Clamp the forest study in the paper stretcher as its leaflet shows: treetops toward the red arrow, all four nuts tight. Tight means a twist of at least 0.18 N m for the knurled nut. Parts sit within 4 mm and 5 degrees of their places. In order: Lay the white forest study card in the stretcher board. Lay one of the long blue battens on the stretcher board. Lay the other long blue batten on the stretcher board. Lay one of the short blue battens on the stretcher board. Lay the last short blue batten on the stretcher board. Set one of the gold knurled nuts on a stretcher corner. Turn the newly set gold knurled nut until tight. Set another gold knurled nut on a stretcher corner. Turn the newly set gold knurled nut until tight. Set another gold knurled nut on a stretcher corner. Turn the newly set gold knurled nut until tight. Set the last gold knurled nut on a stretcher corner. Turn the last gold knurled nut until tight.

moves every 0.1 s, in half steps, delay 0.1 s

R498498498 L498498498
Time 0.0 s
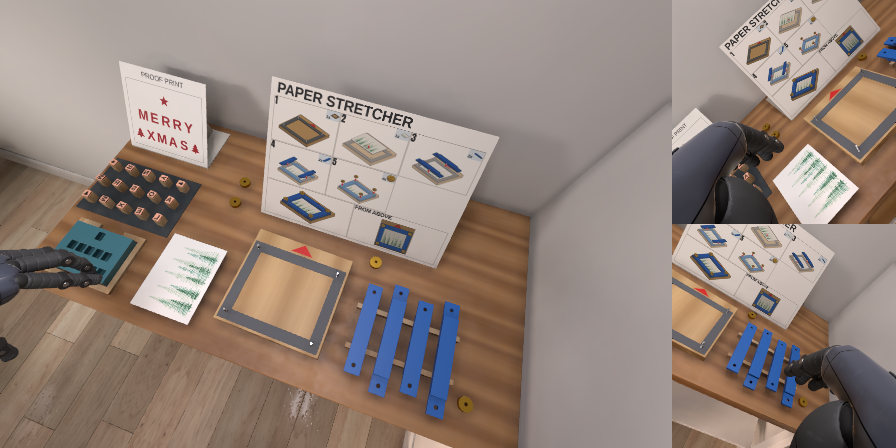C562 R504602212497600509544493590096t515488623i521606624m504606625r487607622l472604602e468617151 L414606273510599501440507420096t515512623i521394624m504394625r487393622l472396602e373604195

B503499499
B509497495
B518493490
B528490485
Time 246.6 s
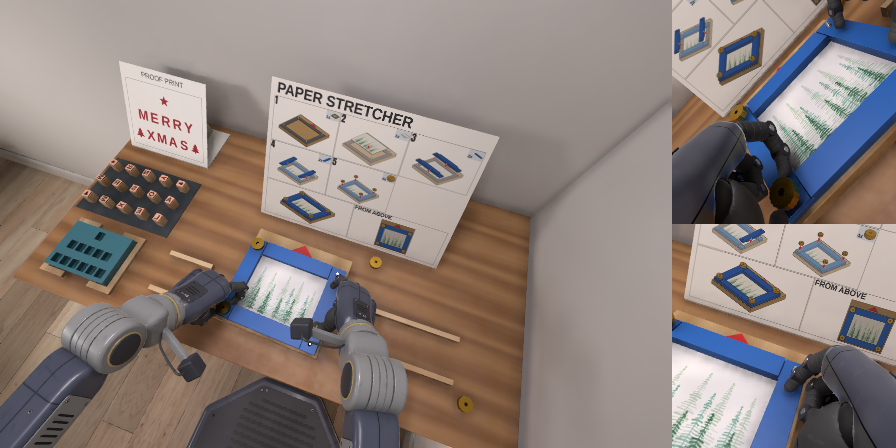C562 R501656287460590515536501593046t517505624i515589624m506543574r490540566l478539559e505613177 L451660287500600500444500417014t510473607i525433608m507455570r490459562l478460556e398607198

Ri499501500 Lt507499499i495502499
Rt497496499 Lt503495499i499506499
Lt501492498i501509498
Ri499501500 Lt499493498i501508498
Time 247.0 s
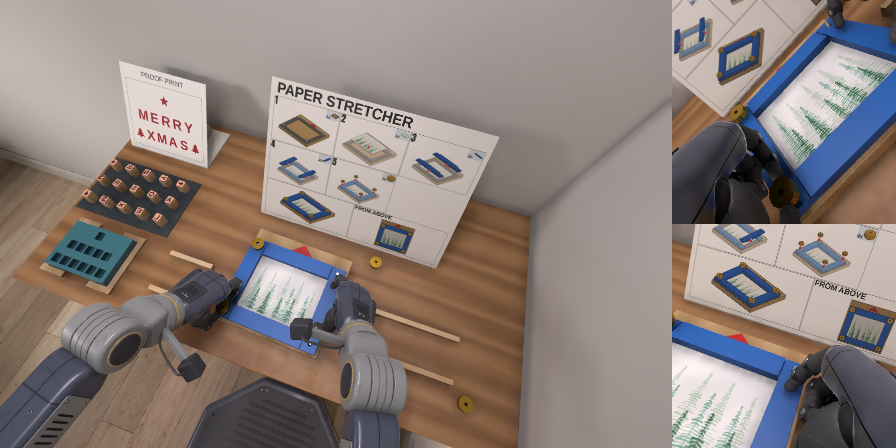C562 R501656287460590515536500593048t516504624i515589624m506543574r490540566l478539559e505613177 L451660287500600500444500417012t518472606i518435607m507455570r490459562l478460556e398607198

hold
Lt498493498i502506498
Lt497493498i503507498
Lt496492498i504507498
Rt497498500i499501500 Lt495492498i504508498
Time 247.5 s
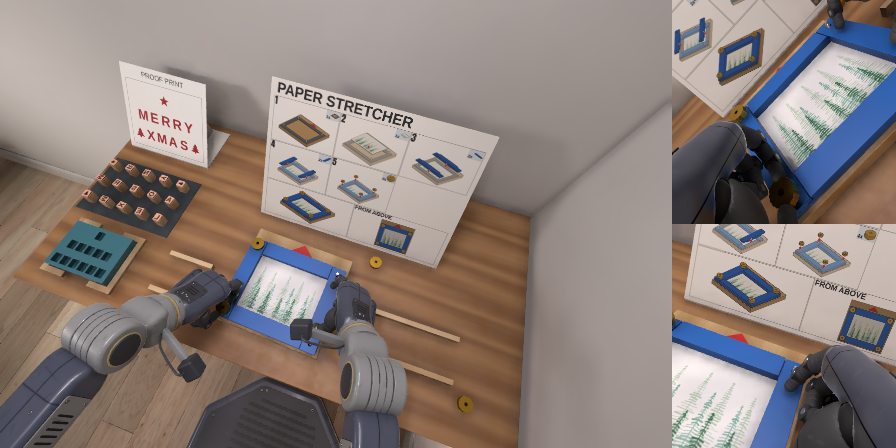C562 R501656287460590515536500593048t516503624i515589624m506543574r490540566l478539559e505613177 L451659287500600500444500417010t515471607i520436608m507455570r490459562l478460556e398607198

Lt496491498i504508497
Lt497491498
Rt496499500 Lt499491498i501508497
Rt497499500 Lt497499500i502502500
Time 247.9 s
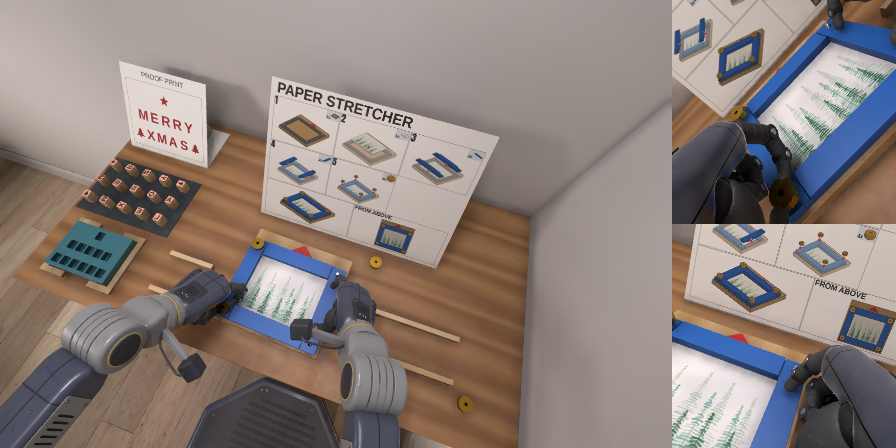C562 R501656287460590515536500593049t516503624i515589624m506543574r490540566l478539559e505613177 L451659287500600500444500417007t508469607i527439608m507455570r490459562l478460556e398607198

Ri499501500 Lt497502500i503499500
Rt497500500 Lt497503500i503497500
Lt500503499i500496499
Lt506503500i495495500
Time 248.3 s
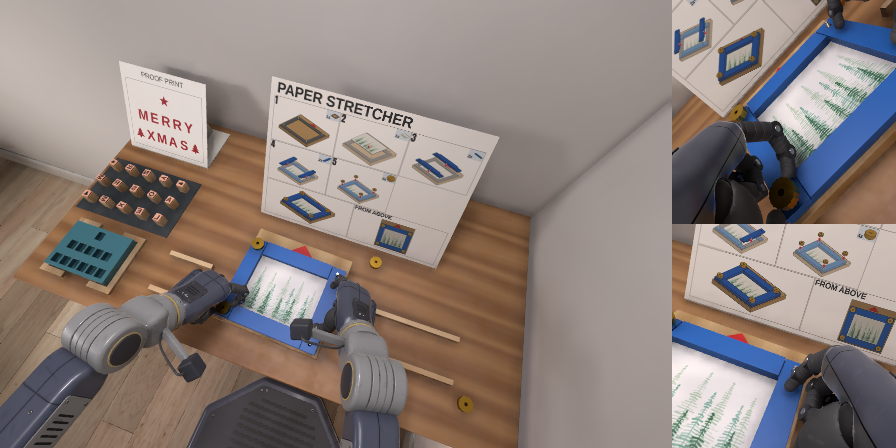C562 R501656287460590515536500593049t516503624i515589624m506543574r490540566l478539559e505613177 L451659287500600500444500417009t505470607i530437608m507455570r490459562l478460556e398607198

Lt511503500i489495500
Lt512503500i488497500
Rt497500500 Lt508500499i492500499
Rt497501500 Lt504497499i497505499
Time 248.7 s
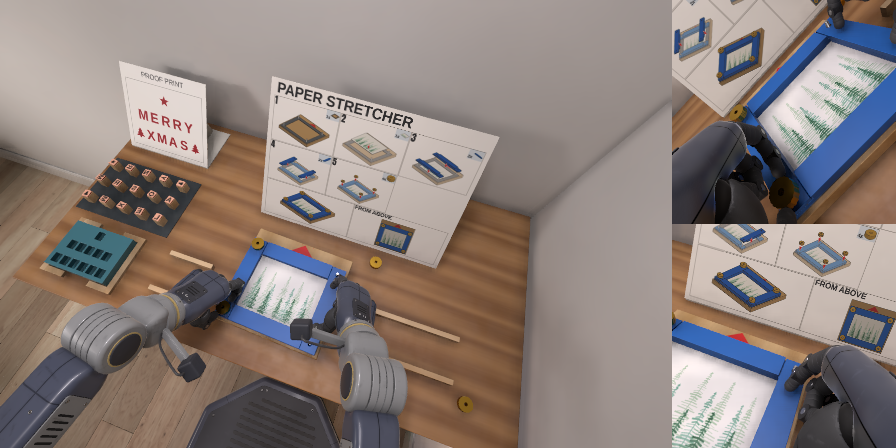C562 R501656287460590515536501593049t516503624i515589624m506543574r490540566l478539559e505613177 L451659287500600500444500417015t516474607i519432608m507455570r490459562l478460556e398607198

Lt502493498i501508498
Lt501492498i502509498
Ri499501501 Lt499493498
Lt498493498
Lt497493498i502507498
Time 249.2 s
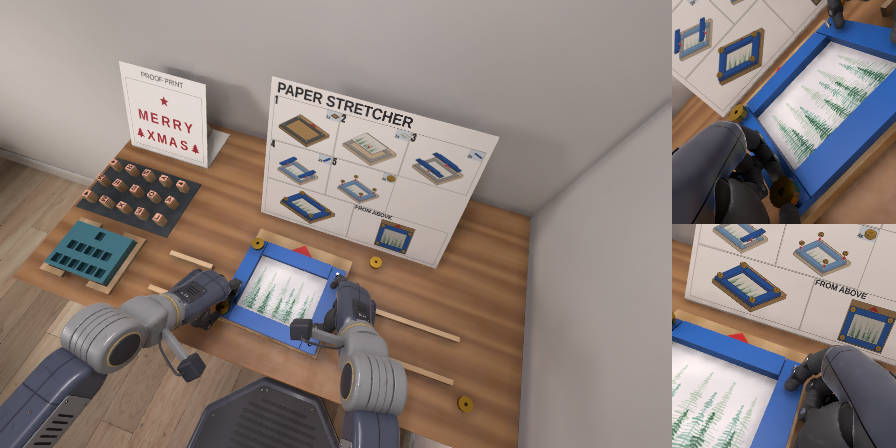C562 R501656287460590515536501593048t516503624i515590624m506543574r490540566l478539559e505613177 L451659287500600500444500417011t518472606i518436608m507455570r490459562l478460556e398607198

Rt497501500 Lt496493498i503507498
Lt496492498i504508497
Lt496492498i504508497
Ri500500499 Lt497491498i503509497
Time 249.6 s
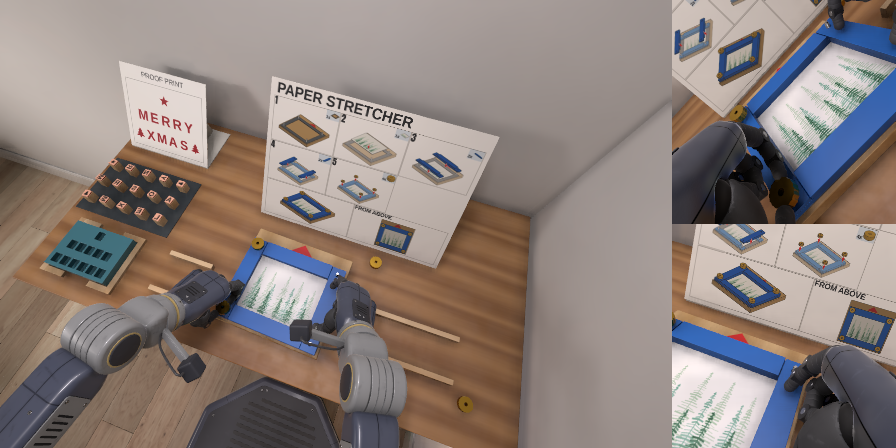C562 R501656287460590516536500593048t516503624i515589625m506543574r490540566l478539559e505613177 L451659287500600500444500417010t513471607i522436608m507455570r490459562l478460556e398607198

Rt498502499 Lt498491498
Li500508497
Lt497500500i503500500
Rt497502500 Lt497502500i504497500
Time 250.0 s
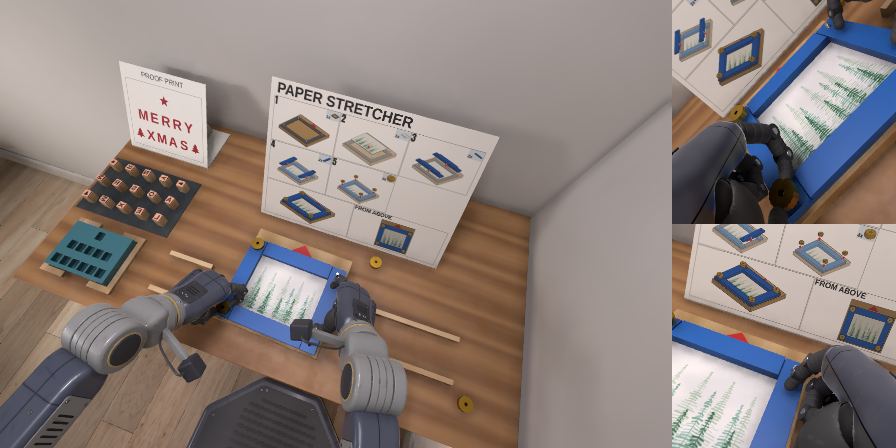C562 R501656287460590515536501593049t517503623i515590624m506543574r490540566l478539559e505613177 L451659287500600500444500417006t507468607i528439608m507455570r490459562l478460556e398607198

Ri499499500 Lt498503500i501496500
Lt503503500i496495500
Lt509504500i491495500
Ri499498500 Lt513503500i489496500
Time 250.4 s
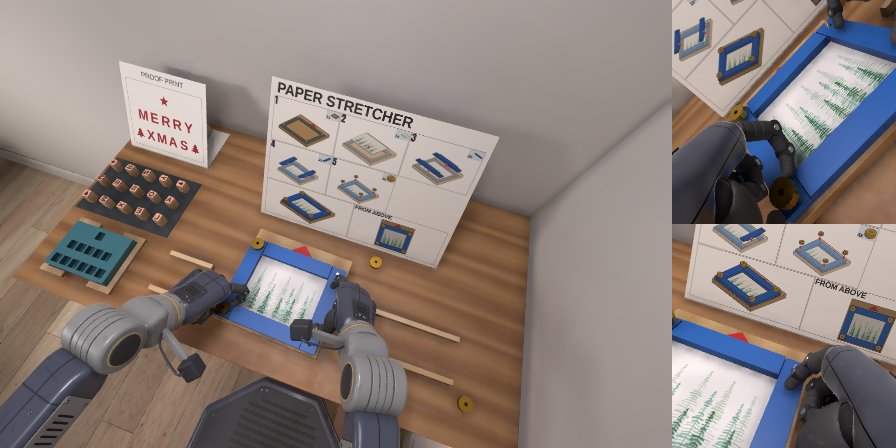C562 R501656287460590515536501593048t517504623i516590624m506543574r490540566l478539559e505613177 L451659287500600500444500417011t505471607i529435608m507455570r490459562l478460556e398607198

Lt510502499i491499499
Ri498498501 Lt506498499i496503499
Lt502495499i499508499
Rt497502500i498497501 Lt501492498i501509498
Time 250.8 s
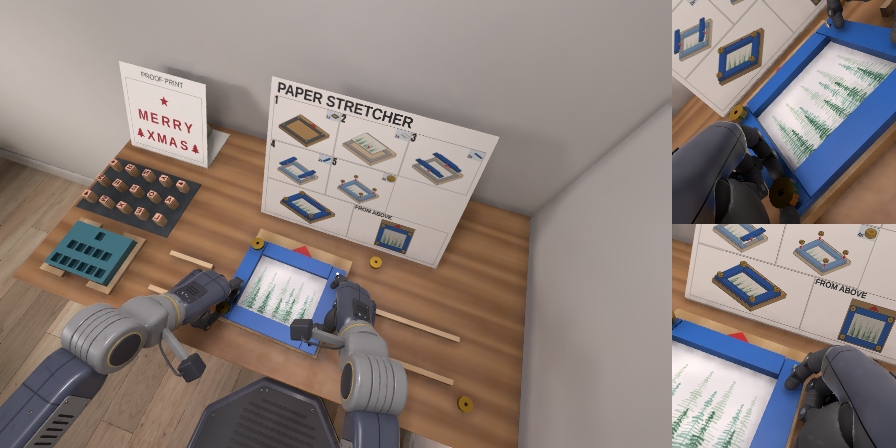C562 R501656287460590515536501593048t517504623i515590624m506543574r490540566l478539559e505613177 L451659287500600500444500417015t518474606i518432608m507455570r490459562l478460556e398607198

Lt499493498i501508498
Rt497503500 Lt498493498
Rt498503500 Lt497493498i502507498
Rt497504500 Lt496493498i503507498
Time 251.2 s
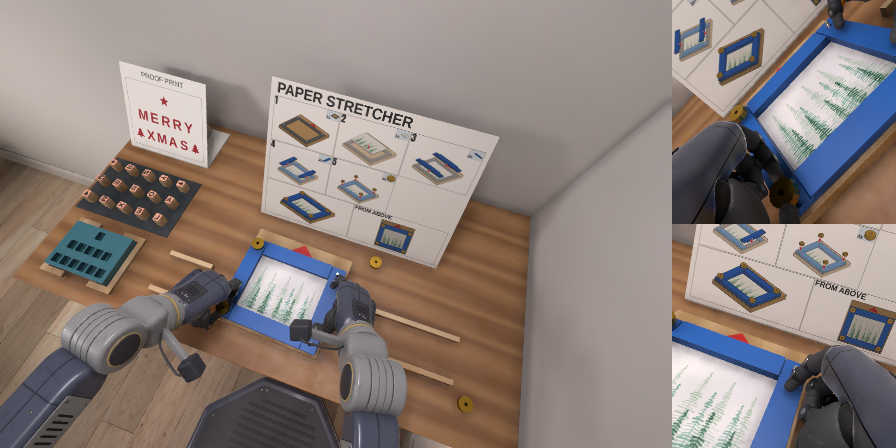C562 R501656287460590515536500593048t516504624i515590624m506543574r490540566l478539559e505613177 L451659287500600500444500417011t518471607i518436608m507455570r490459562l478460556e398607198

Rt499504500 Lt495493498i504507498
Rt497504500i499497500 Lt496492498i505508497
Rt498505500 Lt497491498
Lt497491498i502508497
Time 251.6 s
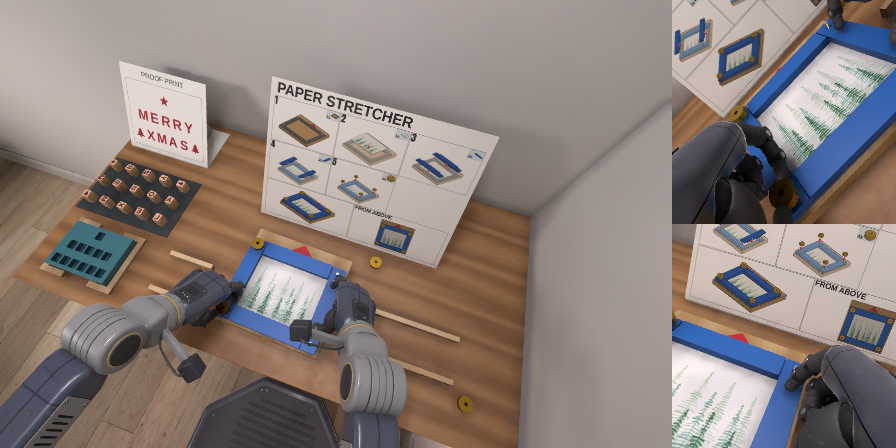C562 R501656287460590515536500593048t516504624i515590624m506543574r490540566l478539559e505613177 L451659287500600500444500417009t511470607i524437608m507455570r490459562l478460556e398607198

Li500508497
Rt498505500 Lt497499500i503501500
Rt498505500 Lt496502500i503498500
Rt498506500 Lt497503500i503497500
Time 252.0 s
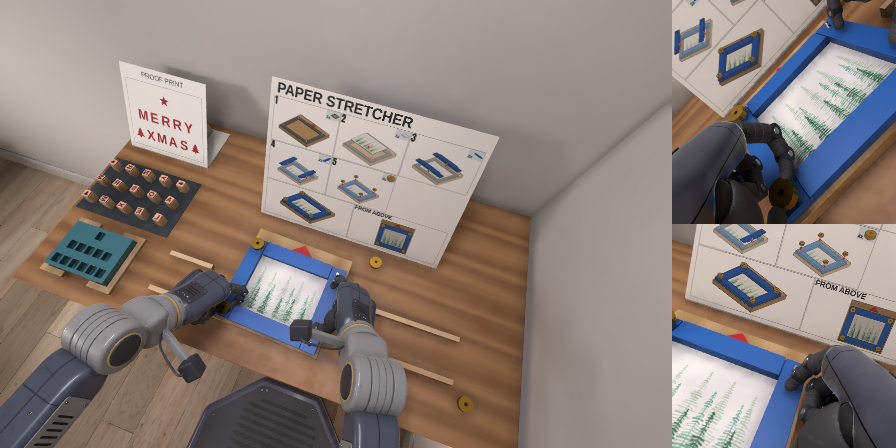C562 R501656287460590515536500593047t516505623i515590624m506543574r490540566l478539559e505613177 L451659287500600500444500417006t506468607i529439608m507455570r490459562l478460556e398607198

Rt499506501i500497500 Lt501503499i499496499
Lt508504500i494495500
Rt498506500i500496500 Lt512504500i489495500
Ri499496500 Lt512503500i489497500
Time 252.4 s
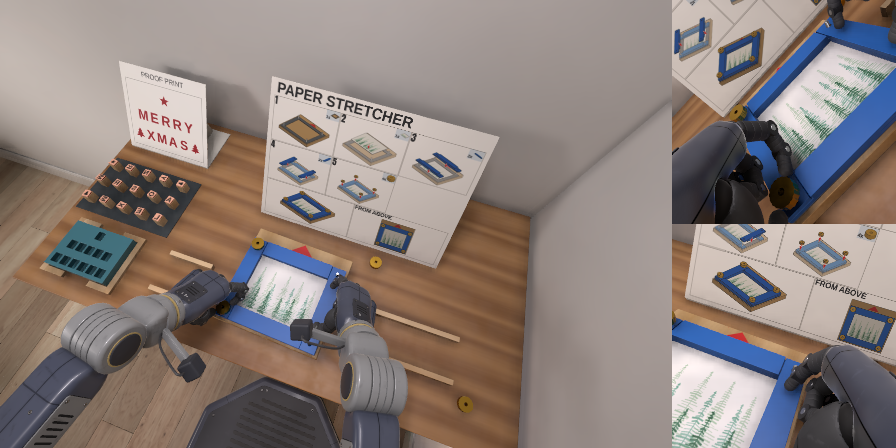C562 R501656287460590515536501593046t517506624i515590624m506543574r490540566l478539559e505613177 L451659287500600500444500417013t509472607i526433608m507455570r490459562l478460556e398607198

Lt507500499i493501499
Lt503496499i498506499
Lt501492498i501509498
Rt499505500 Lt499492498i501509498
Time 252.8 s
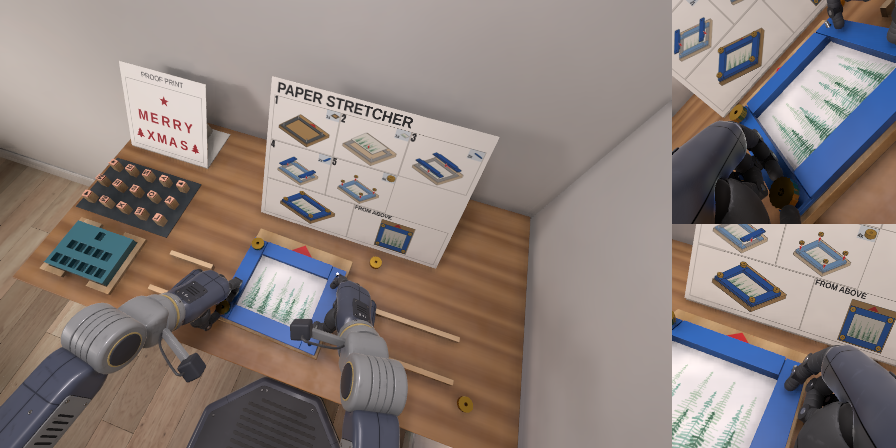C562 R501656287460590515536501593045t517506623i515590624m506543574r490540566l478539559e505613177 L451659287500600500444500417013t518473606i518435607m507455570r490459562l478460556e398607198

Ri499496501
Rt498505501 Lt498493498i502507498
Lt497493498i503507498
Rt498504500i499496500 L500502500t496493498i504507498
Lt495492498i504508497
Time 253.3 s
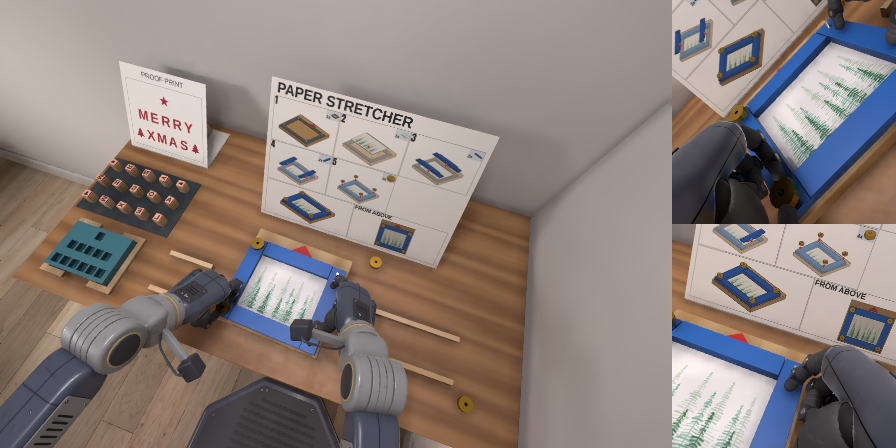C562 R501656287460590515536500593044t517508624i515589624m506543574r490540566l478539559e505613177 L451659287500600500444500417011t516471607i520436608m507455570r490459562l478460556e398607198

Rt498503500 Lt496491498i504508497
Lt497491498i503509497
Rt498503500 Lt498491498
Lt497498500i502502500
